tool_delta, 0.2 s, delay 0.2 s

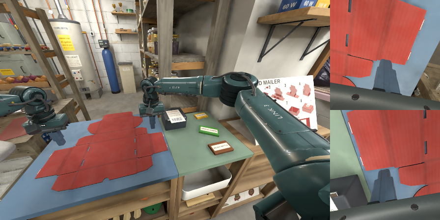R -62 350 432, -1 100 -1, -96 -1 -27, 0. L -434 350 326, 1 100 0, -96 1 -28, 0. Base. Camera 407, 0 51 86, 100 0 0

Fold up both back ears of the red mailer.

R476501495500499500501 L476500495500499500501
